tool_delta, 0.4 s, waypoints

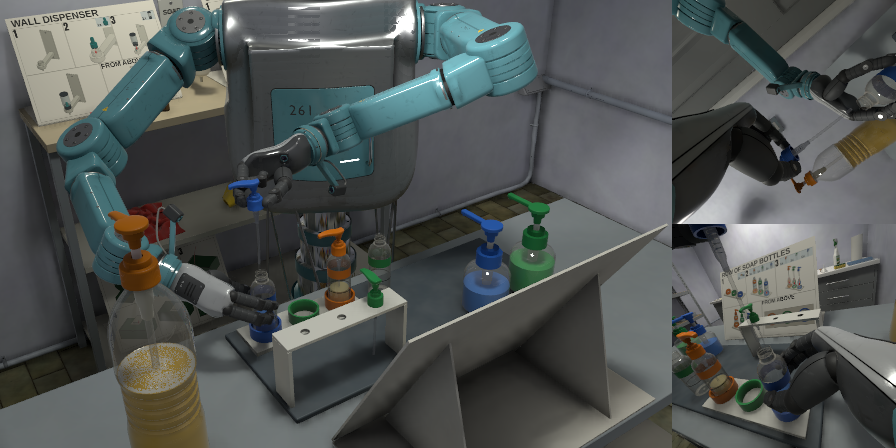R -126 629 902, 70 55 45, 54 -1 -84, 33, tips 15 22 124, 24 69 125, 7 69 125. L -124 458 912, -8 11 -99, 100 0 -8, 9, tips 15 -30 124, 16 -63 125, 7 -45 62. Base. Camera 707, -1 48 88, 100 2 0

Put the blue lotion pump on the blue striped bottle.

R500500500500500500485t501511498i499495499m500495499 L564503508500498499491t501489497i501510497m500500501 B500500500
